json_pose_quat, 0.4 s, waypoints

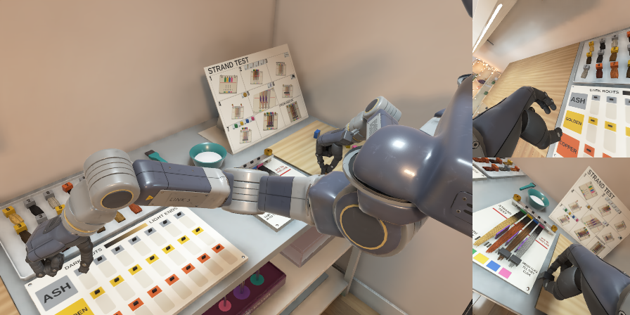R 389 -185 82, -1 -1 -100, 100 0 -1, 2, tips 15 34 124, 16 57 125, 7 45 63, -10 42 57, -22 42 51. L 456 526 164, 0 -1 -100, -71 -70 1, 36, tips 16 -21 124, 24 -72 126, 6 -72 125, -10 -40 66, -22 -39 60. Base. Camera -43 627 692, 58 -59 -56, -70 -72 3
{"right": {"position": [0.389, -0.185, 0.082], "rotation": [0.000, -0.708, -0.707, 0.005], "gripper": 0.002, "thumb": [0.015, 0.034, 0.124], "index": [0.016, 0.057, 0.125], "middle": [0.007, 0.045, 0.063], "ring": [-0.010, 0.042, 0.057], "little": [-0.022, 0.042, 0.051]}, "left": {"position": [0.456, 0.526, 0.164], "rotation": [0.003, 0.923, -0.384, 0.000], "gripper": 0.036, "thumb": [0.016, -0.021, 0.124], "index": [0.024, -0.072, 0.126], "middle": [0.006, -0.072, 0.125], "ring": [-0.010, -0.040, 0.066], "little": [-0.022, -0.039, 0.060]}, "base": [0.000, 0.000, 0.000]}

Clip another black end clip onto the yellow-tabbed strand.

{"right": {"position": [0.399, -0.080, 0.081], "rotation": [0.000, -0.710, -0.704, 0.001], "gripper": 0.000, "thumb": [0.017, 0.051, 0.118], "index": [0.019, 0.041, 0.119], "ring": [-0.010, 0.043, 0.056], "little": [-0.021, 0.041, 0.051]}, "left": {"position": [0.457, 0.526, 0.165], "middle": [0.006, -0.073, 0.125], "ring": [-0.010, -0.041, 0.065], "little": [-0.021, -0.039, 0.060]}}
